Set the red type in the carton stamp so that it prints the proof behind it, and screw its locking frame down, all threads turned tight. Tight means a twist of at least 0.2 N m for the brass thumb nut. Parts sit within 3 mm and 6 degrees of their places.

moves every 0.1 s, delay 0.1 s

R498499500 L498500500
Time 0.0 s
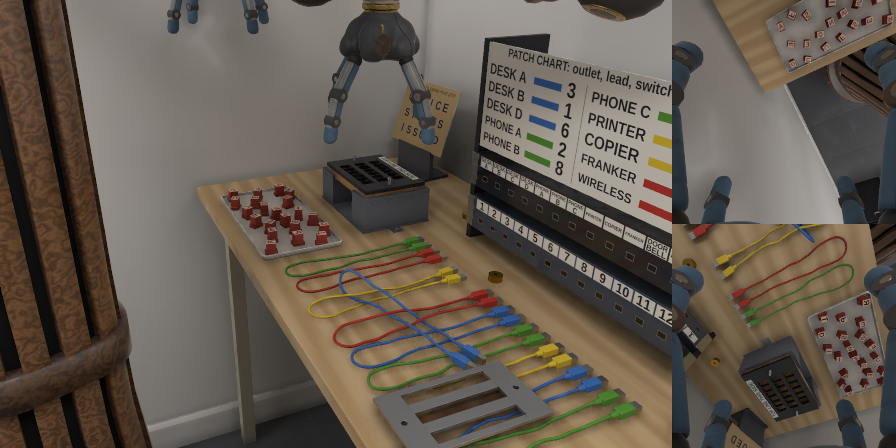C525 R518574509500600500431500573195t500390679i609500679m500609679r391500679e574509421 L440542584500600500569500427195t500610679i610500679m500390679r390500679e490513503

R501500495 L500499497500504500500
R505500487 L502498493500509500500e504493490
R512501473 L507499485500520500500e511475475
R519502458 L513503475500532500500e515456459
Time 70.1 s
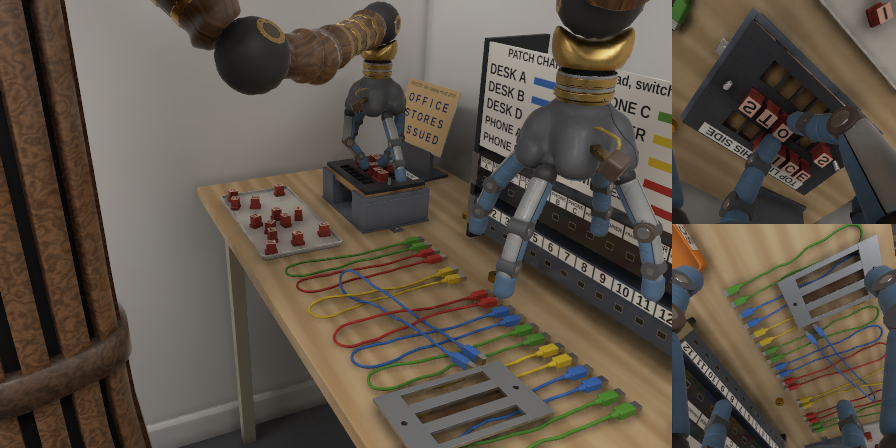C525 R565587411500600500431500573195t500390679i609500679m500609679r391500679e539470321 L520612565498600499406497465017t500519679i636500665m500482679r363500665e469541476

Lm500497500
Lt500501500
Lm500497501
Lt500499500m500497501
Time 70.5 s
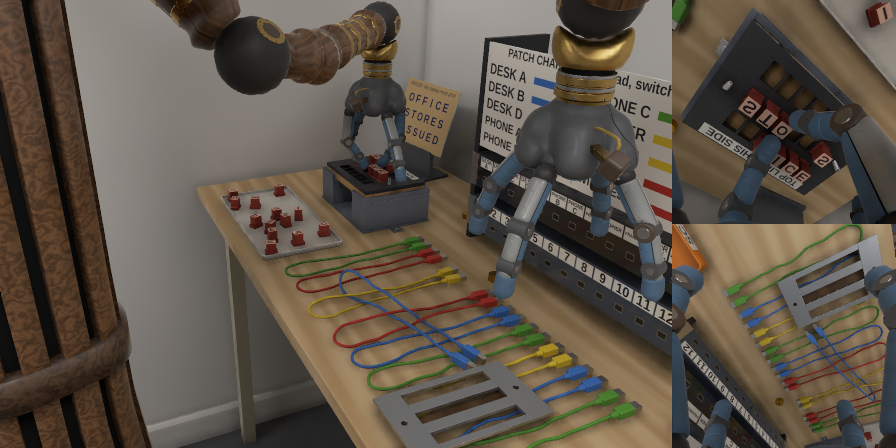C525 R565587411500600500431500573195t500390679i609500679m500609679r391500679e539470321 L520612565498600499406497465020t500521679i636500665m500481678r363500665e469541476

L498499500
L498494499m500497501
L498486499501501498500
L485482495502503497500i503500498r496500497
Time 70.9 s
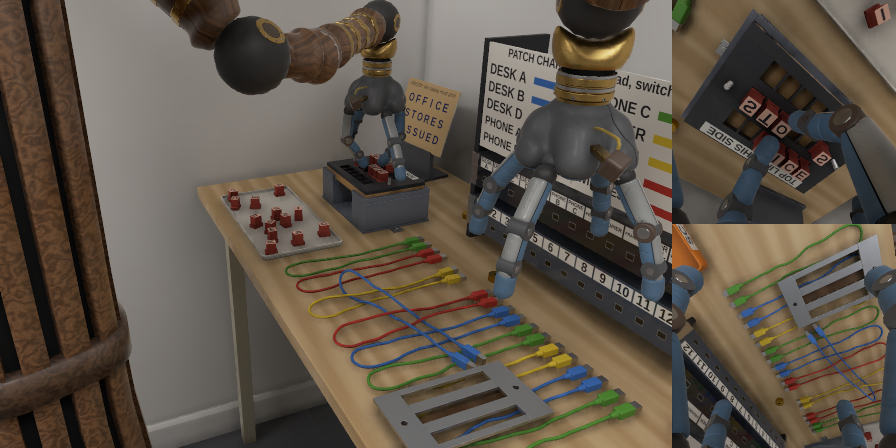C525 R565587411500600500431500573195t500390679i609500679m500609679r391500679e539470321 L520610565498600499406498466021t500520679i636500665m500479679r363500665e469541476

L463486488501505499500t500501500i506500495m500501500r494500495e482512479
L447496483500507500500i507500495m500501500r493500494e471520476
L440509480499508500500i506500496r495500496e461526477
L439521481499509501500i504500497r497500497e455528479
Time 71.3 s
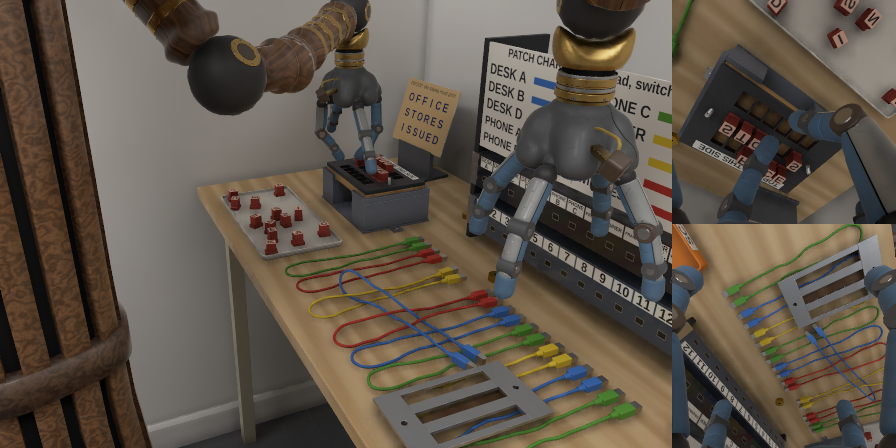C525 R565587411500600500431500573195t500390679i609500679m500609679r391500679e539470321 L500607558501600501403501475022t500521679i644500659m500479679r356500659e456550465

L443529482499509501500r498500499e454526481
L454533486499508501500e460521485
L468534491499508501500e473512490
L482529495499506501500e491501492
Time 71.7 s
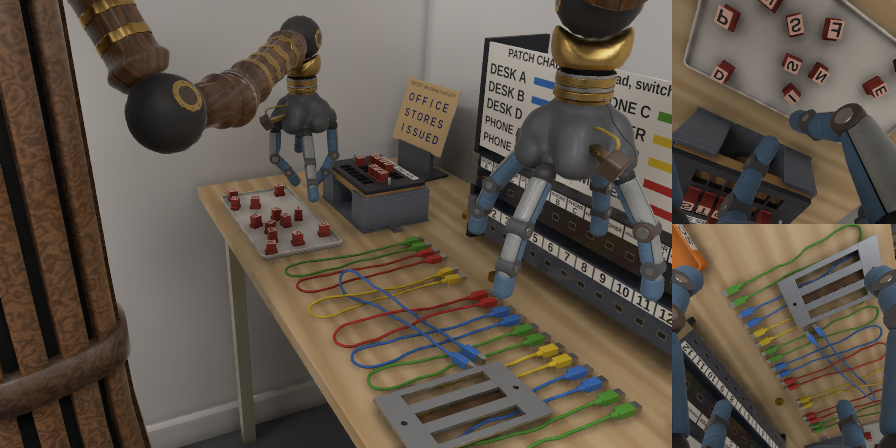C525 R565587411500600500431500573195t500390679i609500679m500609679r391500679e539470321 L481620552501600500401501488022t500521679i645500658m500479679r354500658e439559457

L492521497500503501500e503495493
L497512499500501501500e506495496
L498504500
hold
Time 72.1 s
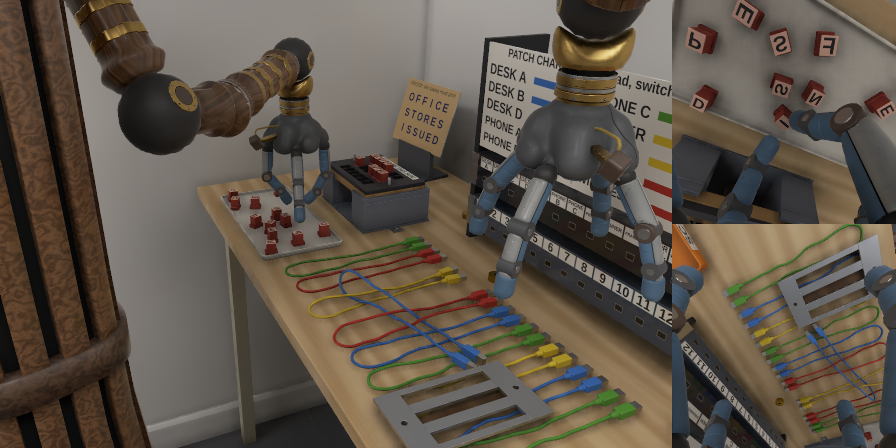C525 R565587411500600500431500573195t500390679i609500679m500609679r391500679e539471321 L480627552500600500400501491022t500521679i645500658m500479679r354500658e439557455

hold
L499506500
L500513501500501500500
L499513501
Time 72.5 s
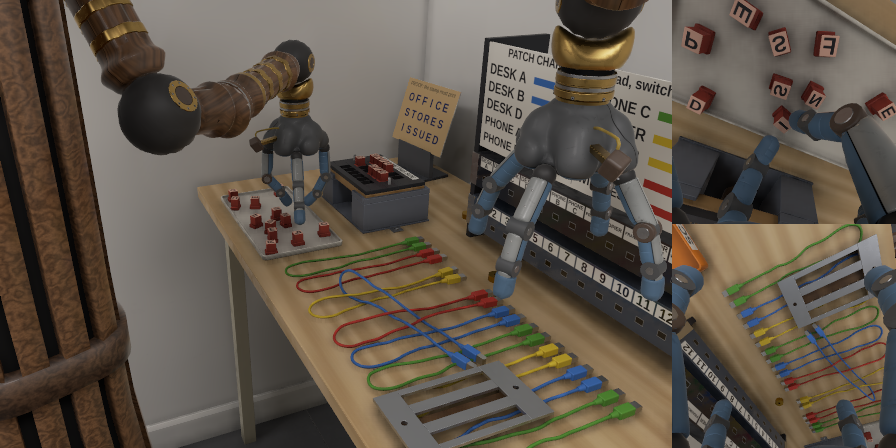C525 R565587411500600500431500573195t500390679i609500679m500609679r391500679e539470321 L480628552500600500400500491022t500521679i646500658m500479679r354500658e439557456

L498509500t500497500m500503500
Lt500495500m500506500
L499501500t500495500
L499500500t500495500m500506499
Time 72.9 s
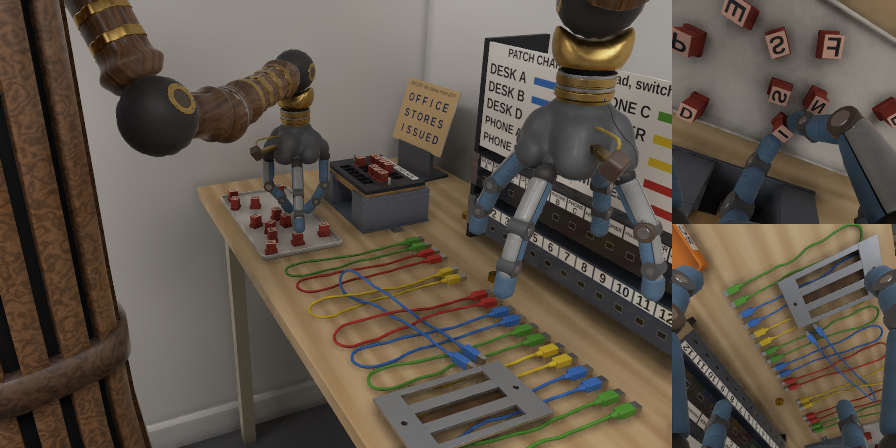C525 R565587411500600500431500573195t500390679i609500679m500609679r391500679e539470321 L480632552500600500400500492015t500517679i646500658m500483680r354500658e438558456

Lt500499499m500503498
Lt500498498i497500503m500504497r503500502
Li495500504r504500503
Li495500504r505500505
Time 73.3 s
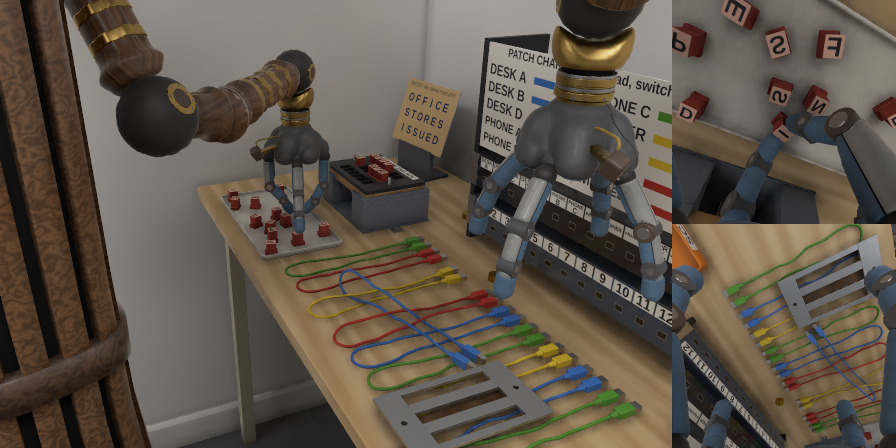C525 R565587411500600500431500573195t500390679i609500679m500609679r391500679e539471321 L480632552500600500400500492013t500517679i644500659m500484679r356500659e438558456

L499499500m500503499r505500504
L499494500i497500503
L499487500
L500477500500496500500i497500502r501500501
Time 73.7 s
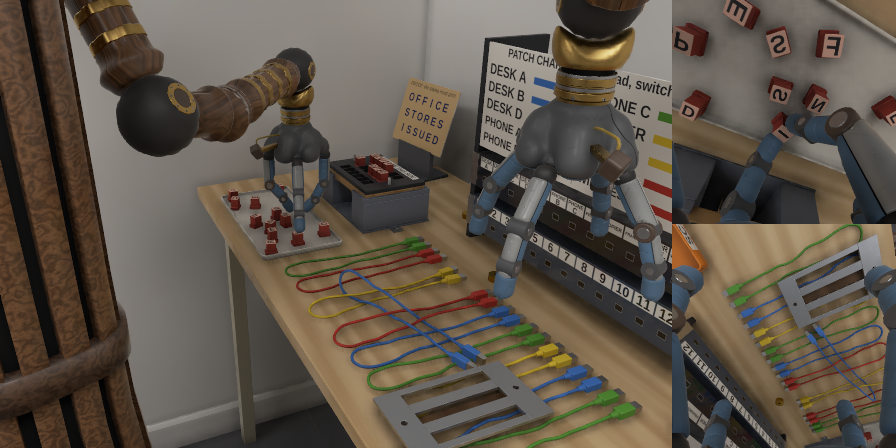C525 R565587411500600500431500573195t500390679i609500679m500609679r391500679e539470321 L480629552500600500400500492013t500516679i639500663m500484679r362500664e439558456

L503469500500490500500i501500499r501500501
L511467500500478500500
L518469500500466500500
L525472500500457500500e548459493
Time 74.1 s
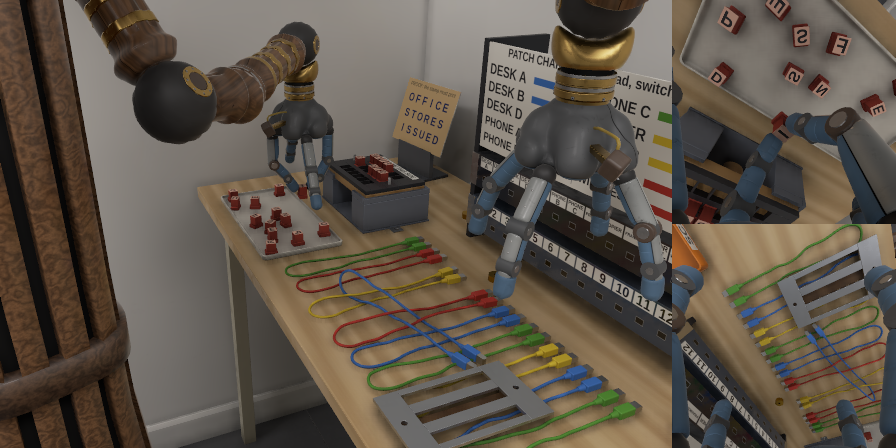C525 R565587411500600500431500573195t500390679i609500679m500609679r391500679e539471321 L484616552500600500408501461013t500516679i637500666m500484679r363500665e450549454

L528475500500454500500e548454494
L530478499500453501500
L532481499500453500500
L533483500500453500500
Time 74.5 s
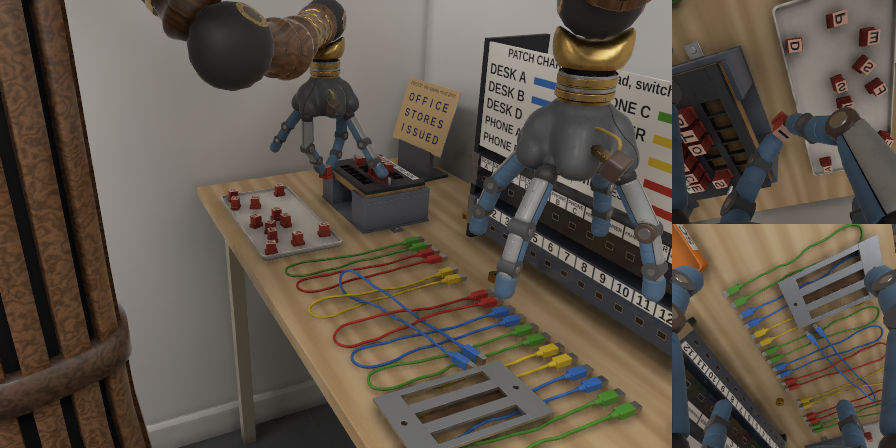C525 R565587411500600500431500573195t500390679i609500679m500609679r391500679e539471321 L498607552500600500457500410013t500516679i637500665m500484679r363500665e469530452

L532486500500454500500
L532491499501456500500
L532496499501459500500e519470505
L522505499500469499500
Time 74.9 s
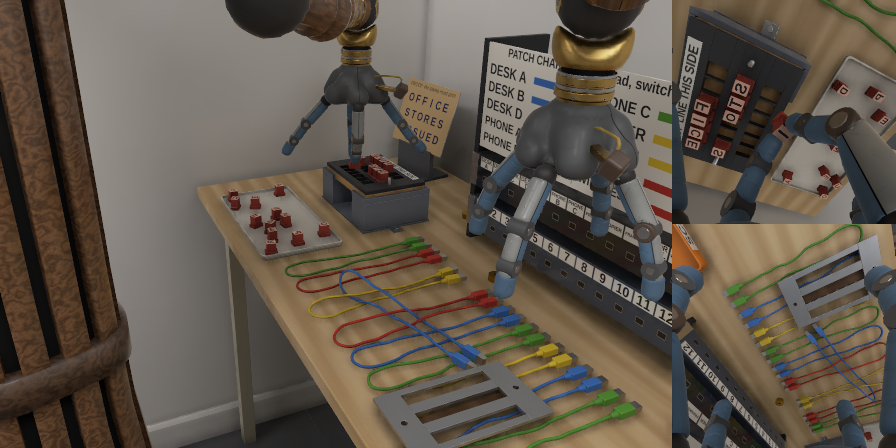C525 R565587411500600500431500573195t500390679i609500679m500609679r391500679e539470321 L511603552499600500515500401013t500516679i637500665m500484679r363500665e478518454

L509514500500480499500
L501516500501490499500
L499510500
L498505499
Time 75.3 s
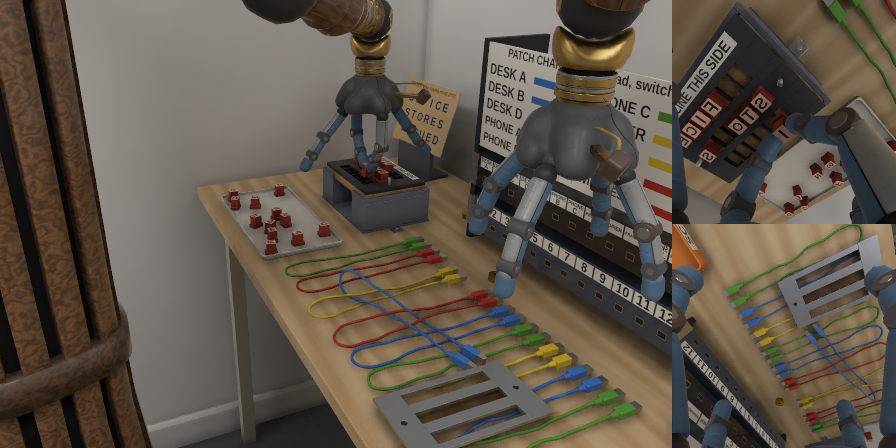C525 R565587411500600500431500573195t500390679i609500679m500609679r391500679e539470321 L516608552500600500541500409013t500516679i637500665m500484679r363500665e481514456

L498501500500501500500
hold
hold
L499501499
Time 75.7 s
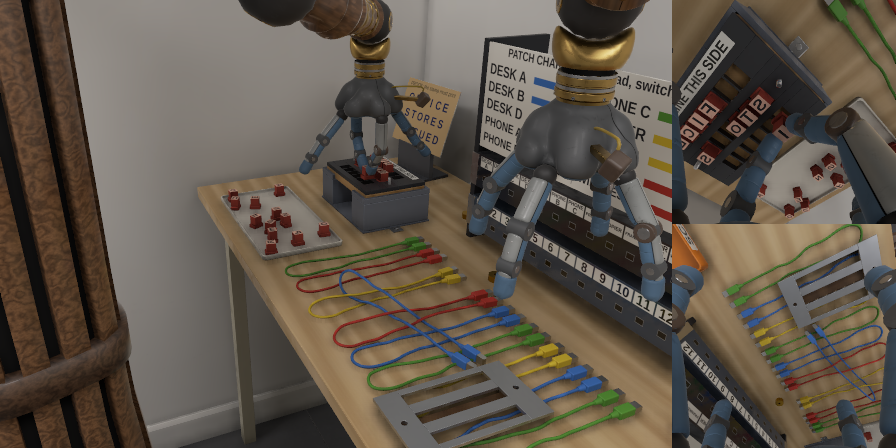C525 R565587411500600500431500573195t500390679i609500679m500609679r391500679e539470321 L516609552500600500540500408013t500516679i637500665m500484679r363500665e480515456

L499502499501500500500
L499504499
L498506500
L498507500
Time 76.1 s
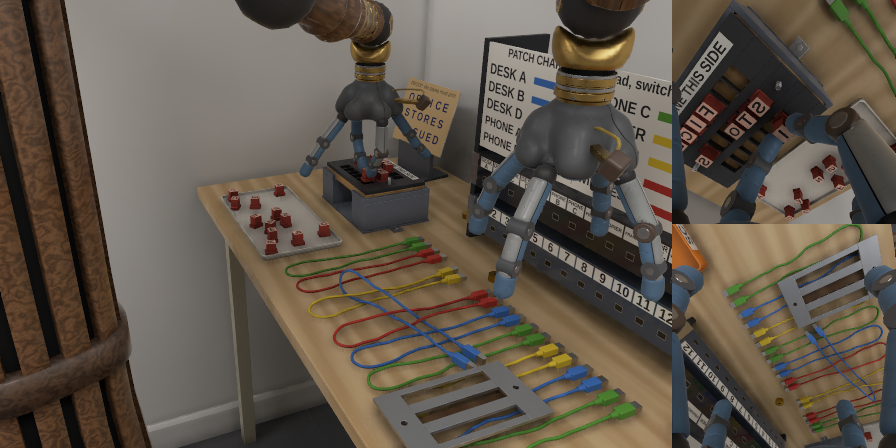C525 R565587411500600500431500573195t500390679i609500679m500609679r391500679e539470321 L516610551500600501540501408013t500516679i637500665m500484679r363500665e480516456

L499506500
L499503500
hold
hold
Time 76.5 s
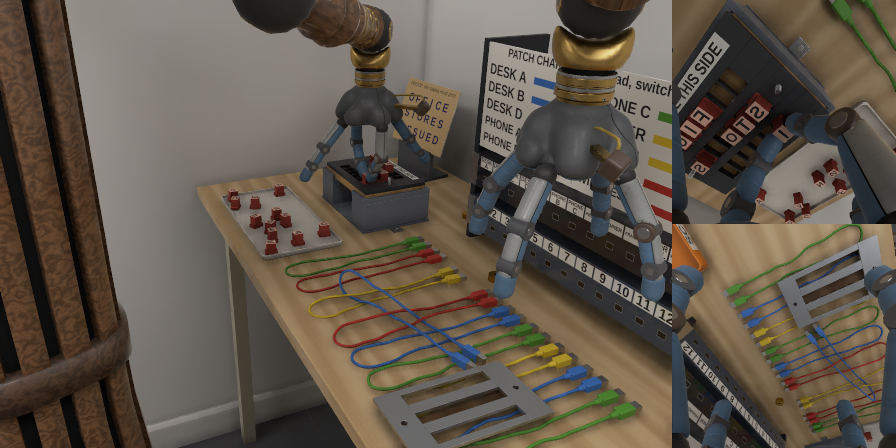C525 R565587411500600500431500573195t500390679i609500679m500609679r391500679e539470321 L516613551500600501540501408013t500516679i637500665m500484679r363500665e479517457

Li503500498m500503499
Lt500499500i501500499m500501500
L499500500t500501500i499500500m500499500
Lt500502500i499500501
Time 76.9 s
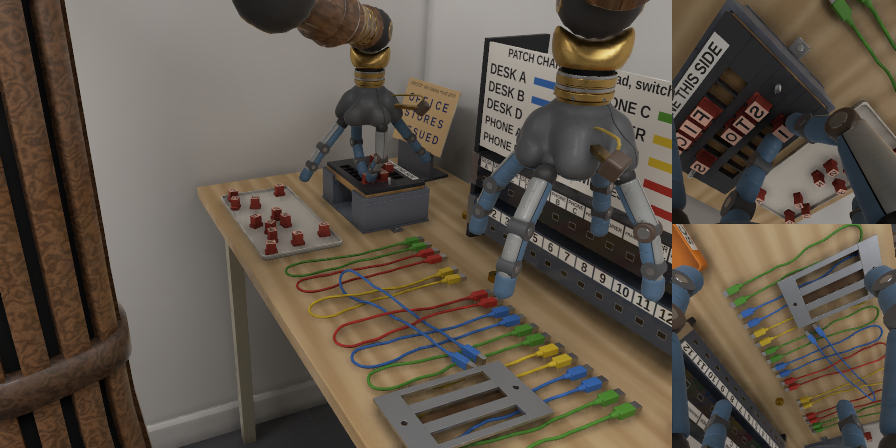C525 R565587411500600500431500573195t500390679i609500679m500609679r391500679e539470321 L516613551500600501540501408014t500517679i638500665m500483680r363500665e479517457

Lt500502500i498500502m500498500
Lt500503500m500497500
Li502500498m500496500r498500498
Li506500495r494500496
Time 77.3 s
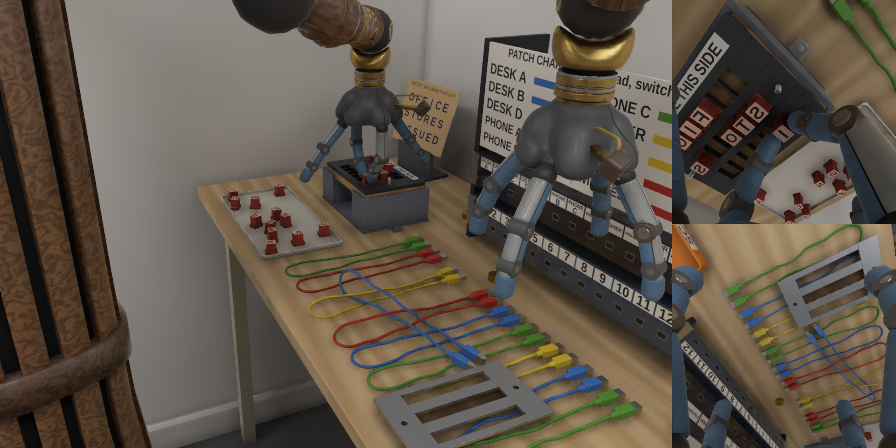C525 R565587411500600500431500573195t500390679i609500679m500609679r391500679e539470321 L516613551500600501540501408019t500520679i636500666m500481680r363500665e479517457

Lm500499499r493500494
Li505500496r494500495
L498497500i505500496
L498489499499499500500i505500496r498500498
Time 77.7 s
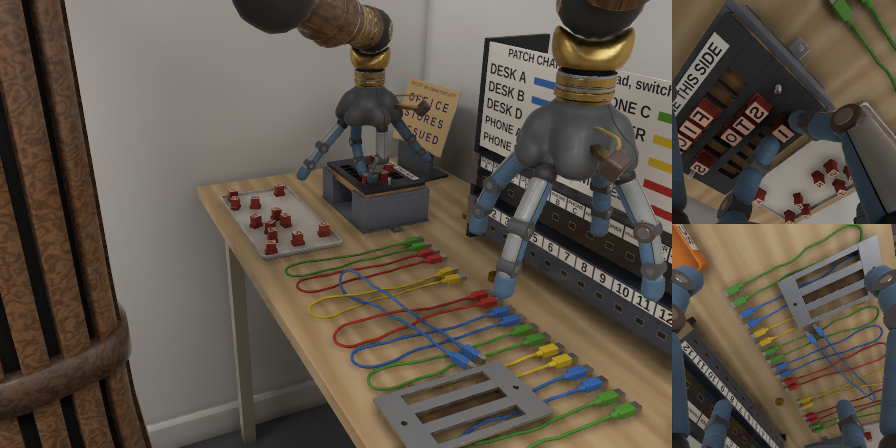C525 R565587411500600500431500573195t500390679i609500679m500609679r391500679e539470321 L516613551500600501540501408021t500521679i640500663m500480679r356500659e479517457

L494483496499496499500i505500495
L478486483499486499500r499500499e497486479
L461494468499475500500i504500496e490484464
L452503460500467500500e484484458
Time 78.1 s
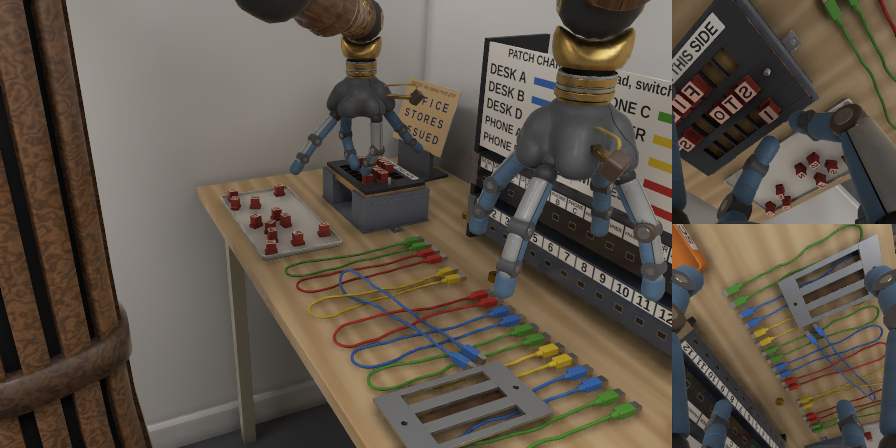C525 R565587411500600500431500573195t500390679i609500679m500609679r391500679e539470321 L510608546501600500553499415021t500520679i641500662m500479678r355500658e479513452

L449509457500463501500i505500496e482483459
L448513457499461501500i505500496e483481463
L449517459499461501500e485479467
L451519460499461501500i501500499e483483470
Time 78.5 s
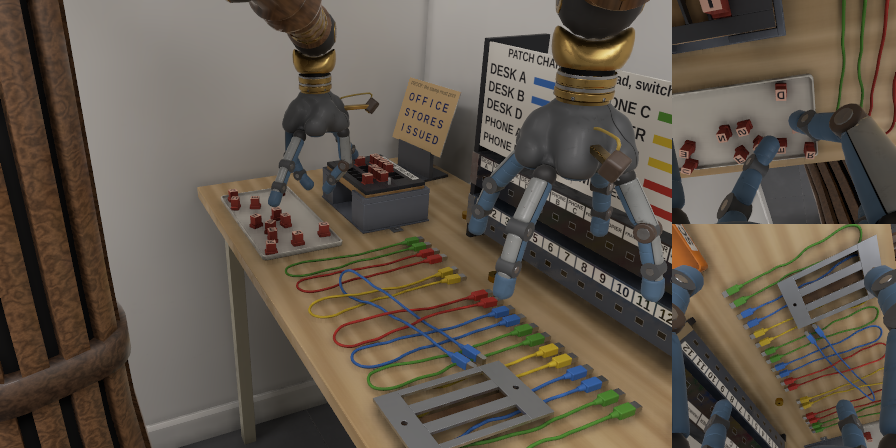C525 R565587411500600500431500573195t500390679i609500679m500609679r391500679e539471321 L486613526501600500593499464021t500521679i645500658m500479678r354500658e470504431

L454520462499463501500i501500499e477494471
L462522469500467501500e481498479
L472523478500473501500e487502487
L485519489499484501500e493506495
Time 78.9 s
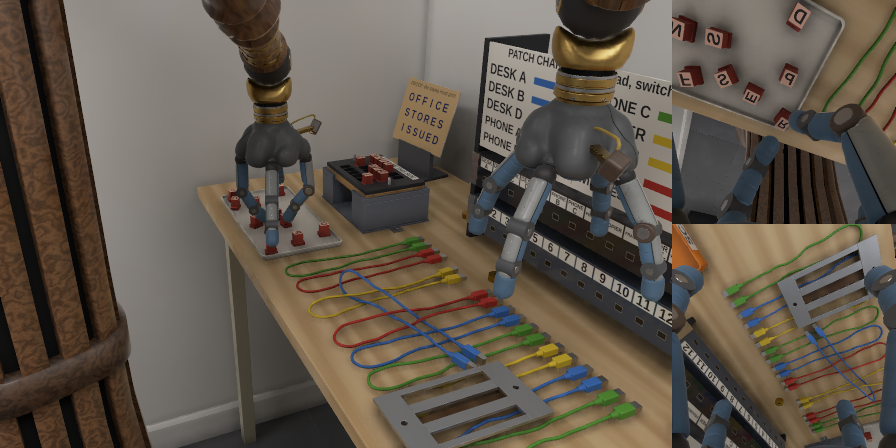C525 R565587411500600500431500573195t500390679i609500679m500609679r391500679e539471321 L471621513501600500600499510021t500521679i645500659m500479678r354500657e463502422

L495514497499494501500
L499507500
hold
hold
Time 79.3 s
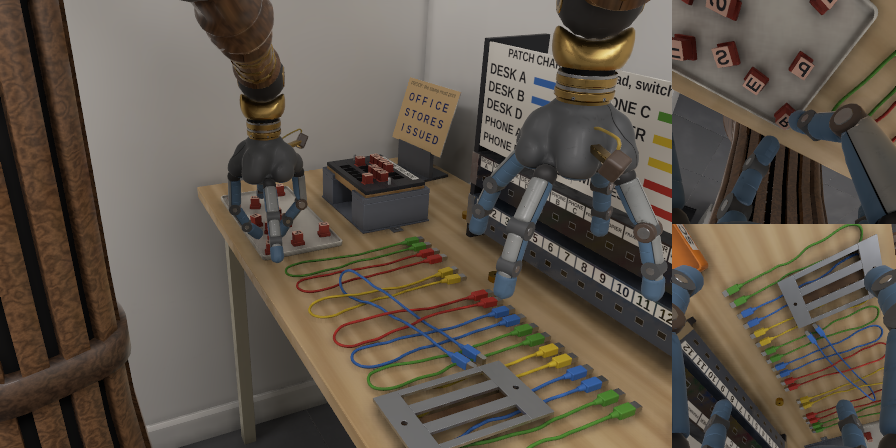C525 R565587411500600500431500573195t500390679i609500679m500609679r391500679e539471321 L469627511500600500598500520021t500521679i645500659m500479678r354500657e462505422

hold
L499500500
L499501500
L500506500
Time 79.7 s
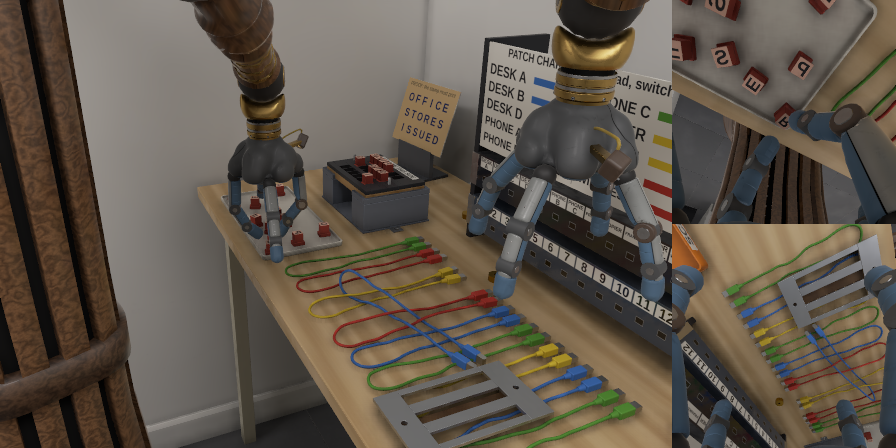C525 R565587411500600500431500573195t500390679i609500679m500609679r391500679e539471321 L469627511500600499598500519021t500521679i645500659m500479678r354500657e462505422

L501512500501500499500
L500512500
L499508500t500497500m500502500
L498504500t500495500m500504500
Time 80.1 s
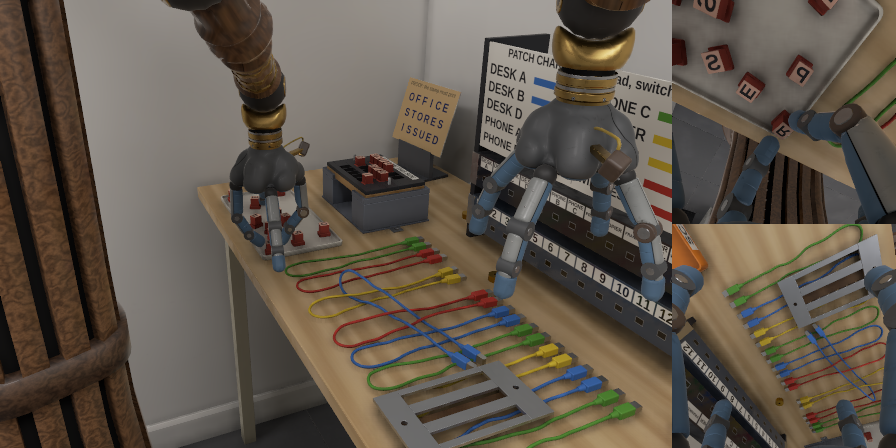C525 R565587411500600500431500573195t500390679i609500679m500609679r391500679e539471321 L469631511501600500598499519021t500520679i645500659m500479678r354500657e461507422

L498502500t500495500m500504500
Lt500495500m500505500
Lt500498498i501500499m500503498r501500501
Li499500501r504500504
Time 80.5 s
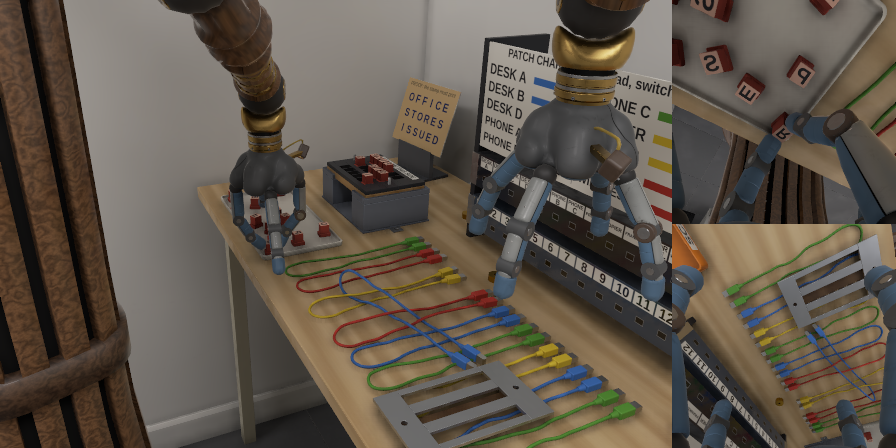C525 R565587411500600500431500573195t500390679i609500679m500609679r391500679e539471321 L469632511501600500598499519014t500516680i644500659m500482679r355500658e461507423

Li498500502r505500504
Lt500498499i498500502r506500505
L499498500
L499492500i498500501m500502499r503500503
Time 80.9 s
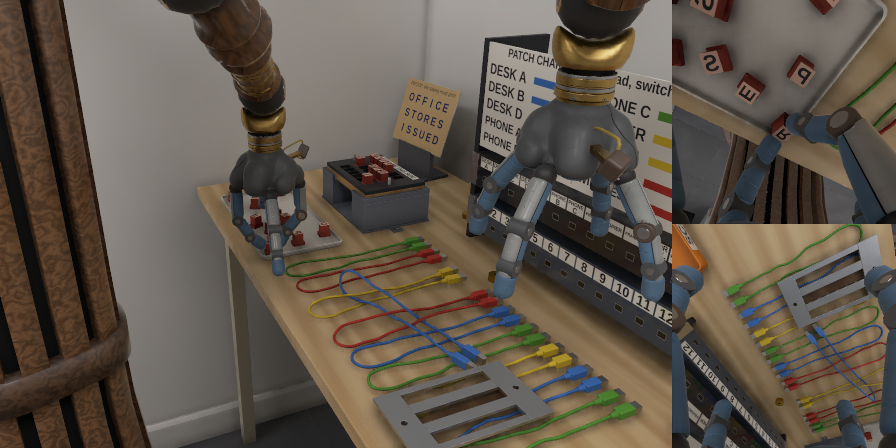C525 R565587411500600500431500573195t500390679i609500679m500609679r391500679e539471321 L469632511501600500598499519015t500517678i642500661m500482678r360500662e461508423

L499484500
L500470501500504500500e500485493
L501459504500510500500r498500498e491491488
L506454509500520500500e487500488
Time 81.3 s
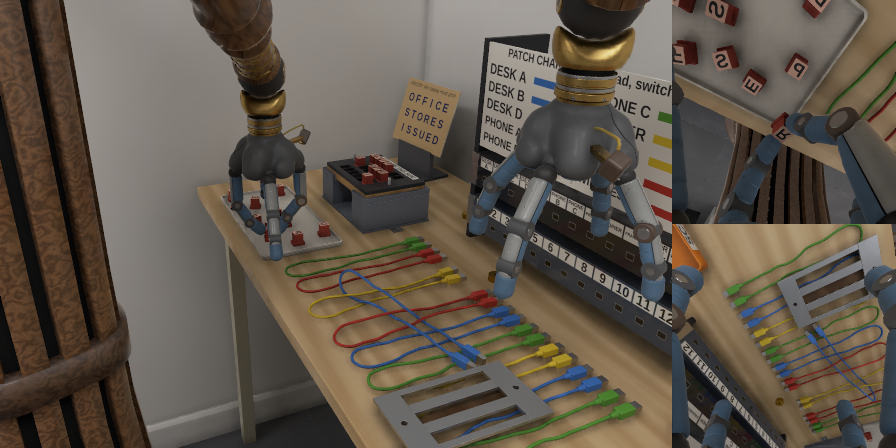C525 R565587411500600500431500573195t500390679i609500679m500609679r391500679e539471321 L470622511501600500599499515015t500517679i636500666m500482678r362500665e461504421

L511454515500531500500e491508496
L516458521500540501500i505500496r502500501e496517505
L521463527500547501500
L525470532500550500500
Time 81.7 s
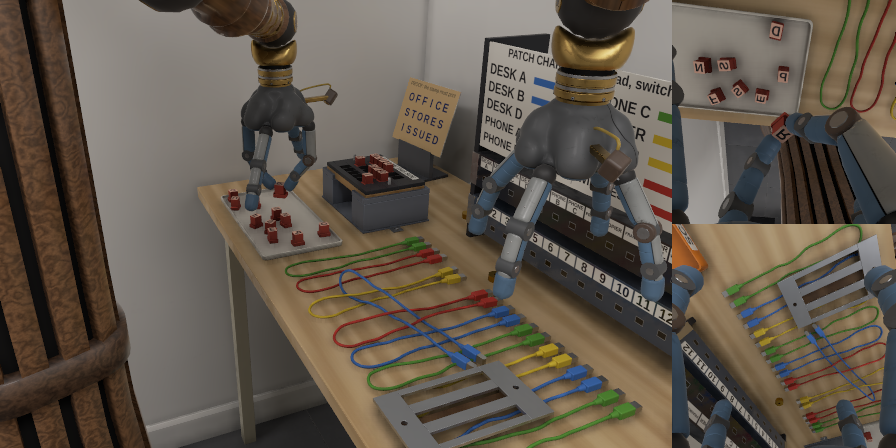C525 R565587411500600500431500573195t500390679i609500679m500609679r391500679e539471321 L475603518500600501594500465015t500517679i636500666m500482678r362500664e457507419

L527475535500550500500
L528479537500550500500
L530484538500550499500
L530489539500550499500
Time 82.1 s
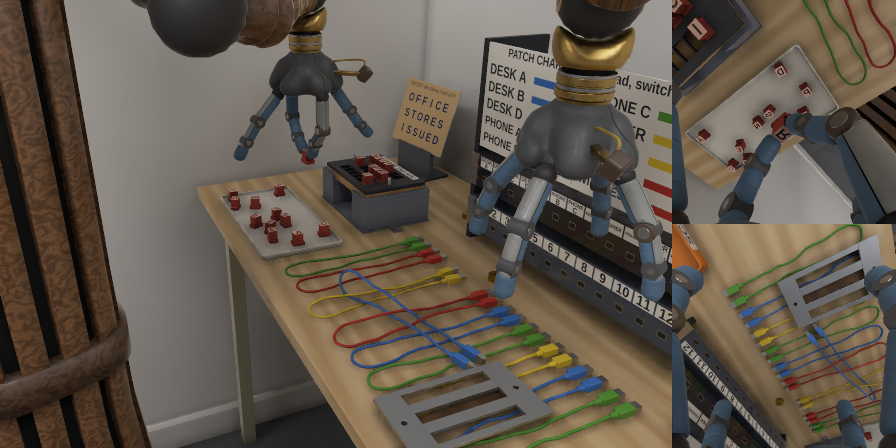C525 R565587411500600500431500573195t500390679i609500679m500609679r391500679e539471321 L488592534500600501544501410015t500517679i637500665m500482678r363500664e461520431

L531492539500550500500
L531496539500550500500
L531501540500549499500
L531507540500549498500e510517549
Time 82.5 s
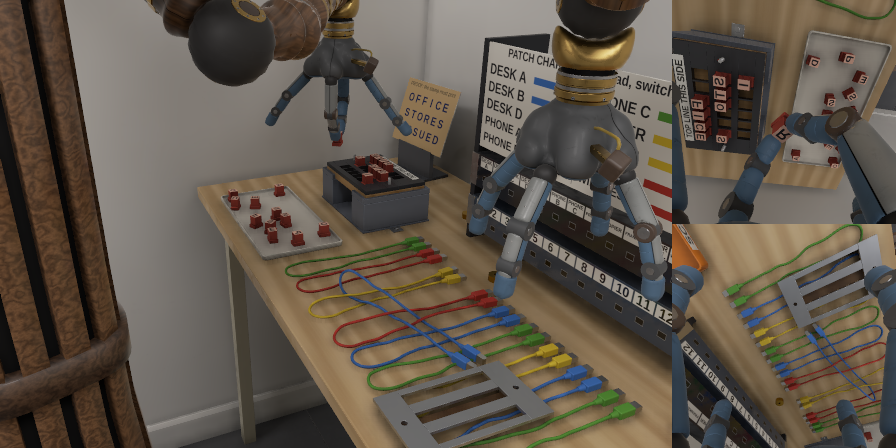C525 R565587411500600500431500573195t500390679i609500679m500609679r391500679e539471321 L502590551499600500470500405015t500517679i637500665m500482678r363500664e466533451

L530512538500548498500e508514547
L527519534500543499500e504513542
L522526529500535499500
L514529518501523498500
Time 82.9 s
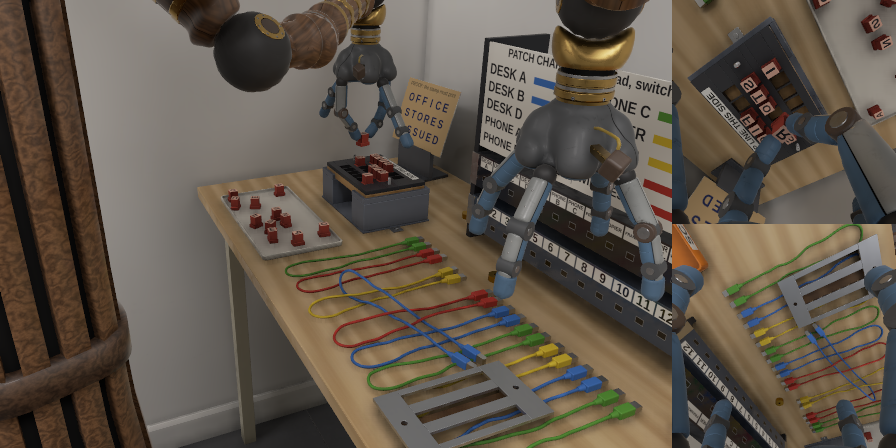C525 R565587411500600500431500573195t500390679i609500679m500609679r391500679e539470321 L515596566498600499416498445015t500517679i637500665m500482678r363500664e470539472

L505529508501512498500
L500522502501505498500
L498513500
L499505500
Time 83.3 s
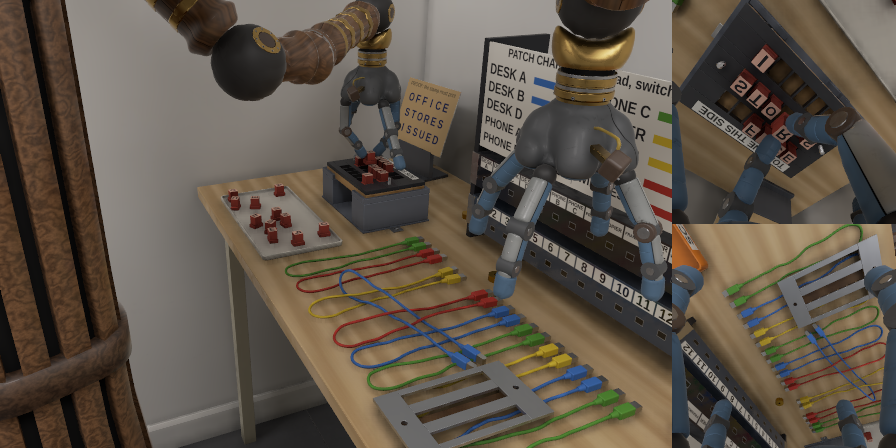C525 R565587411500600500431500573195t500390679i609500679m500609679r391500679e539470321 L518607570500600500408500461015t500517679i637500665m500482678r363500664e467544479

hold
L499500500
hold
hold
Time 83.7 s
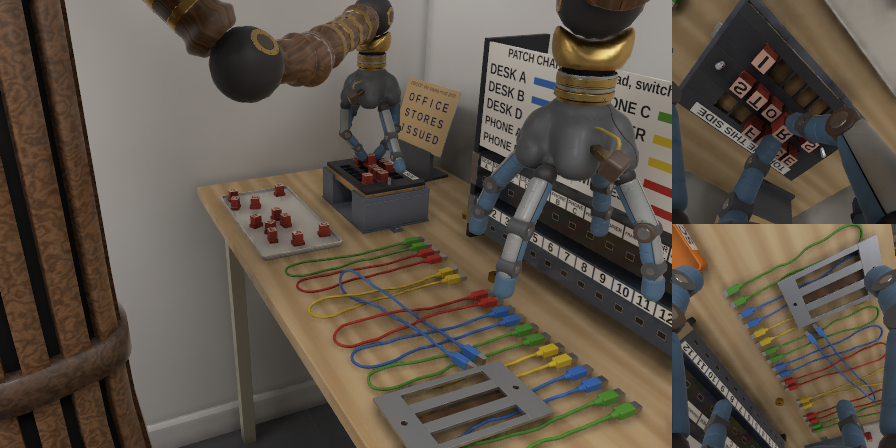C525 R565587411500600500431500573195t500390679i609500679m500609679r391500679e539470321 L518608570500600500408500460015t500517679i637500665m500482678r363500664e466545479

hold
L497501501499500500500
L497503501
L497506501
L498507500
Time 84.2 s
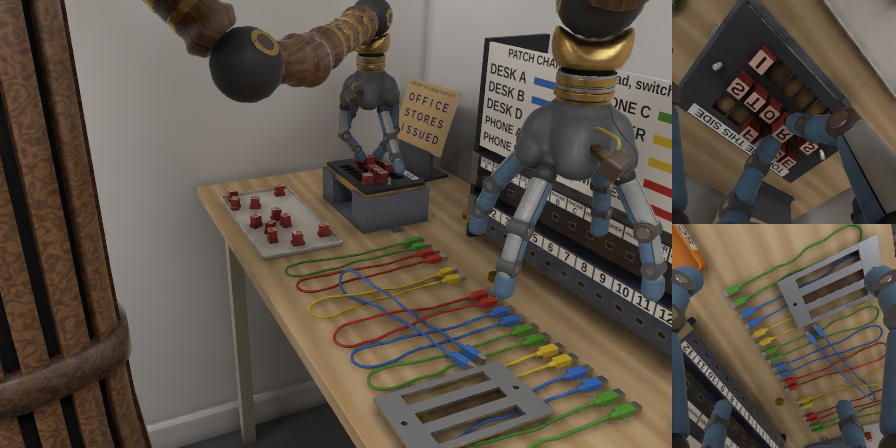C525 R565587411500600500431500573195t500390679i609500679m500609679r391500679e539470321 L518609570500600499408500460015t500517679i637500665m500482678r363500664e466545480

L498505500
L499502500
hold
hold
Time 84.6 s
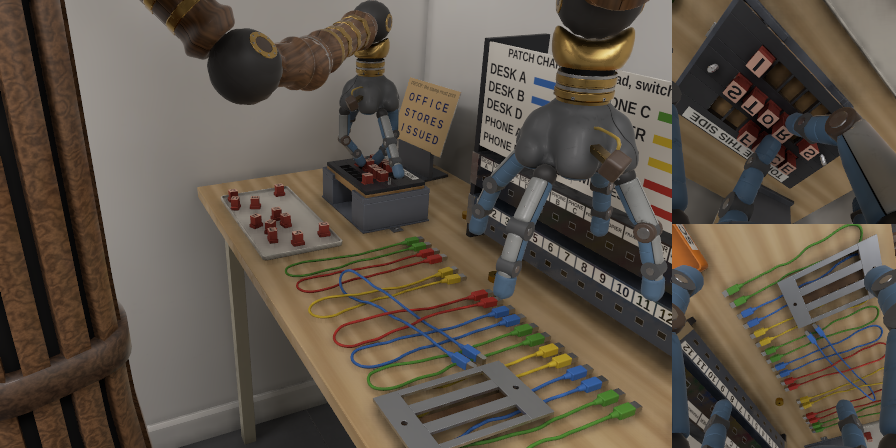C525 R565587411500600500431500573195t500390679i609500679m500609679r391500679e539470321 L517611570500600499408500460015t500516678i637500665m500482678r363500664e465546480

hold
Lt500499500i502500499m500502500
L498500500t500499500i501500500m500501500
Lt500501500m500499500
Lt500502499m500498499
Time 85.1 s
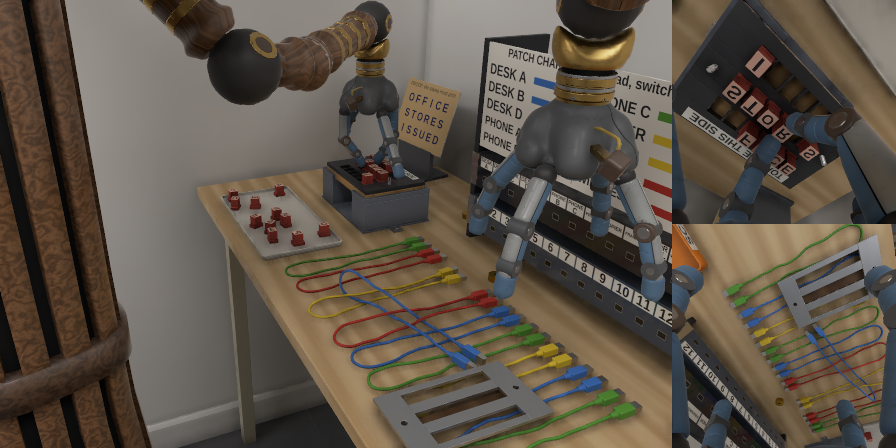C525 R565587411500600500431500573195t500390679i609500679m500609679r391500679e539470321 L517612570500600500408500460016t500517679i638500664m500481679r363500664e465546480

Li499500501
Lt500501500
Lt500502501i504500497r496500497
L498499499i505500496
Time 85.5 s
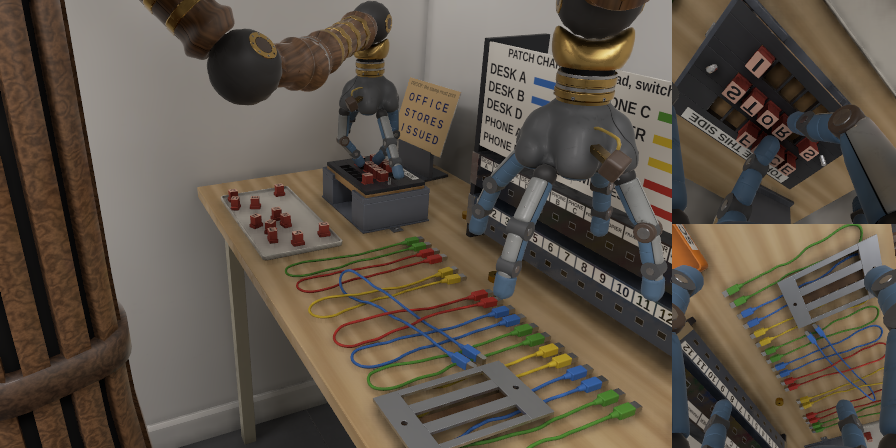C525 R565587411500600500431500573195t500390679i609500679m500609679r391500679e539470321 L517612570500600500408500460019t500519678i637500665m500480678r363500664e465546480

L497493499m500500501e504495498
L497485500t500501500i504500497r497500497
L483484499500502500500i504500497r496500497
L458491498500506500500i504500497r496500497
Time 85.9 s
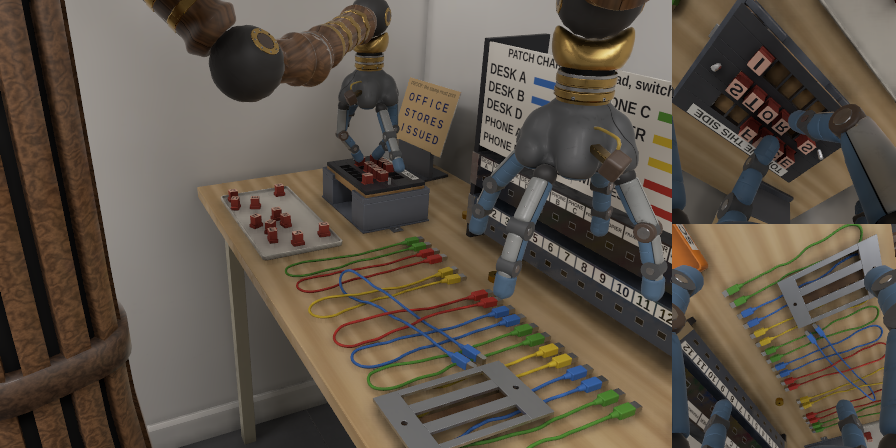C525 R565587411500600500431500573195t500390679i609500679m500609679r391500679e539470321 L516608570500600500408500461021t500520679i642500661m500479679r358500661e466545479

L440500497500509500500i503500497r497500498e469526489
L433507497500512500500i502500498e462529490
L432513497500513500500i502500498e457530492
L433516498499513500500i504500496e466520489
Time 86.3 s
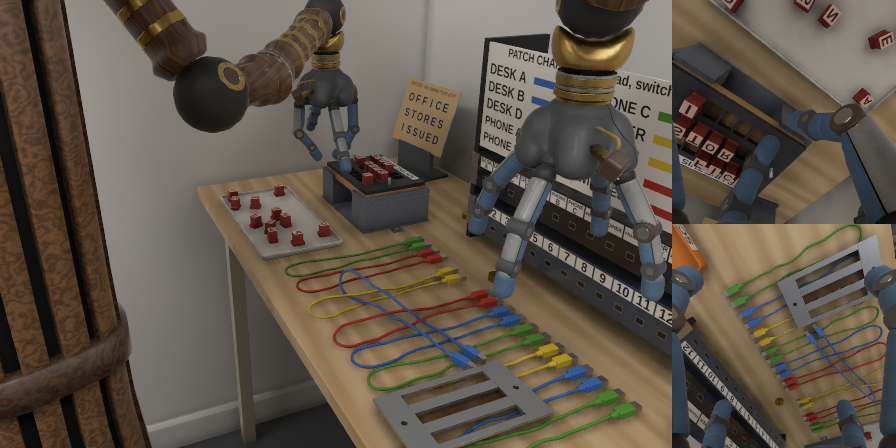C525 R565587411500600500431500573195t500390679i609500679m500609679r391500679e539470321 L491608568501600501403501475021t500521679i643500660m500480679r354500658e453555474

L434519497499512501500e471515487
L437522496499512501500e466516489
L445523498500512501500i504500496e473511490
L456524499500510501500i503500497e490502490
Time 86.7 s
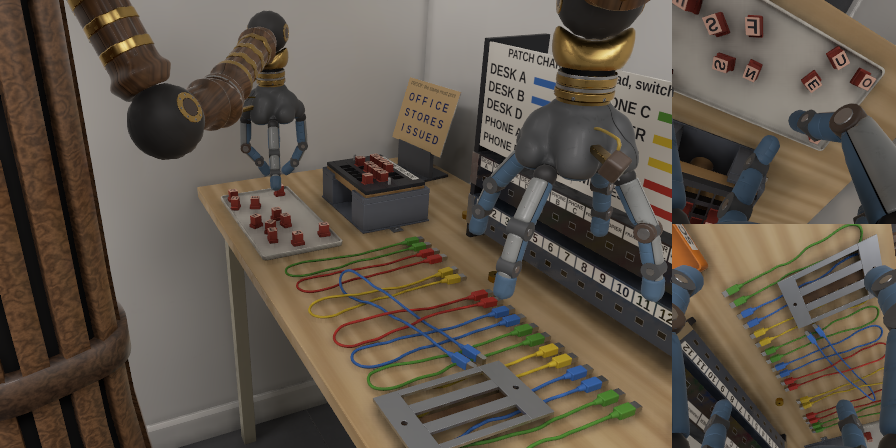C525 R565587411500600500431500573195t500390679i609500679m500609679r391500679e539471321 L464617567501600501400501493021t500521679i643500660m500480679r354500658e437564469

L472523498499507501500e497499493
L488518498
L497511500i503500497
L498505500500500501500
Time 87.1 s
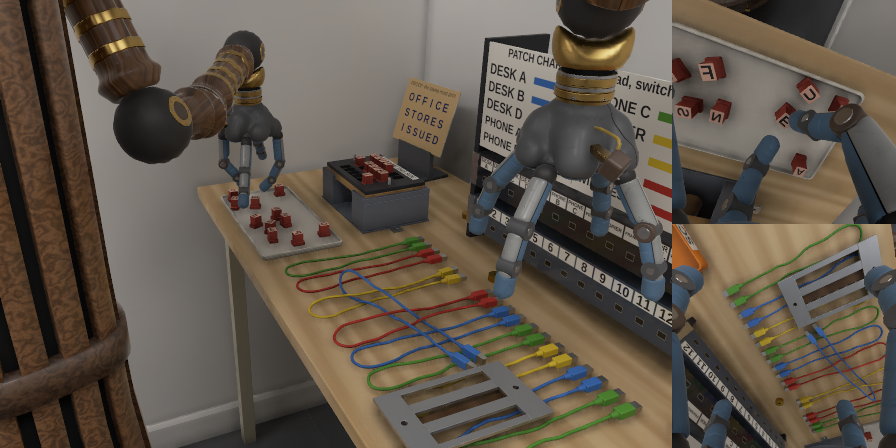C525 R565587411500600500431500573195t500390679i609500679m500609679r391500679e539470321 L455626566501600500400501502021t500521679i642500661m500480679r354500658e434564465

hold
Li503500497
hold
Li503500497
Li503500497
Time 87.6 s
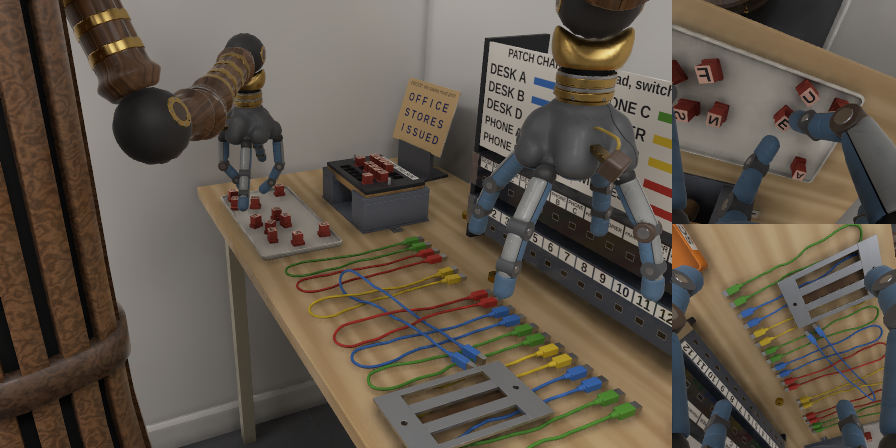C525 R565587411500600500431500573195t500390679i609500679m500609679r391500679e539470321 L455626567500600500400500502021t500521679i640500663m500480679r354500658e434564465

L500504501i503500497
L500510502i503500497
L500512501i503500497
L499510501
L499507500t500495500i509500493m500505500
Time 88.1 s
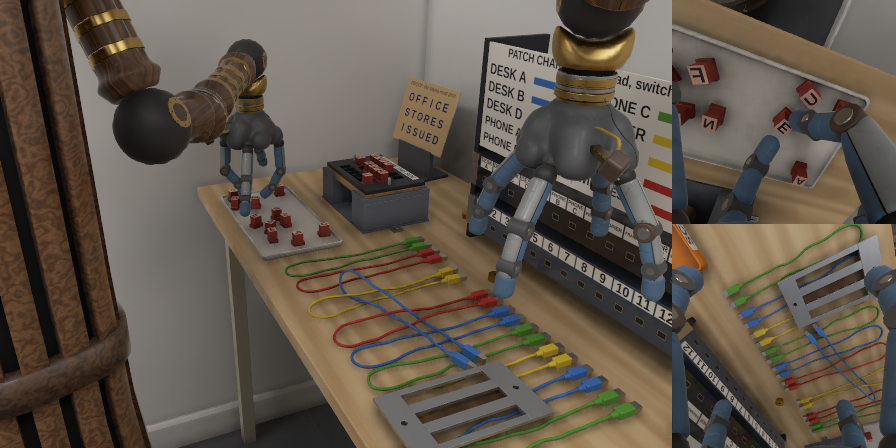C525 R565587411500600500431500573195t500390679i609500679m500609679r391500679e539470321 L455631567500600500400500502021t500521679i637500665m500480679r354500658e433565466

hold
Lt500495500m500506500
Lt500498499m500503498
Lt500498498i500500499m500504497r502500502
